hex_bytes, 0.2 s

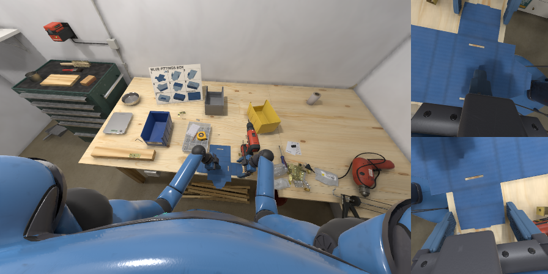R 222 858 324, -43 90 4, 9 0 100, 94. L 80 833 323, 52 85 -5, -8 0 -100, 0. Base. Camera 1685, 0 83 55, 100 0 0

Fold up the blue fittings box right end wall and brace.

7FE8008097FE8067F70007AA7F9897800800800FFF800800800
